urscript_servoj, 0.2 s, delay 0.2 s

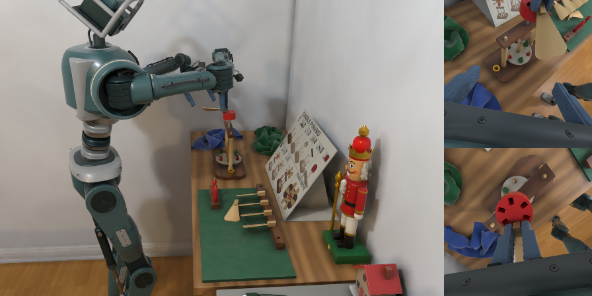R joints 94 9 -90 77 90 -93 117, 499 5 267, 5 -5 -100, -76 -65 -1, 13. L joints 43 51 -36 111 88 -75 -28, 466 153 258, 21 -64 -74, -95 -32 0, 110. Torso joints 487. Base. Camera -176 -1421 773, 39 83 -40, 91 -42 1
servoj([1.6428, 0.1504, -1.5700, 1.3392, 1.5720, -1.6254, 2.0479]) # right
rq_move(225) # right
servoj([0.7572, 0.8855, -0.6236, 1.9392, 1.5387, -1.3016, -0.4864]) # left
rq_move(0) # left
set_torso([0.487])
set_base([0.000, 0.000, 0.0000])

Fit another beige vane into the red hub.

servoj([1.6820, 0.1705, -1.5336, 1.3561, 1.6012, -1.6748, 2.0421]) # right
servoj([0.7583, 0.8840, -0.6246, 1.9384, 1.5377, -1.3024, -0.4856]) # left
set_base([0.000, 0.000, 0.0001])
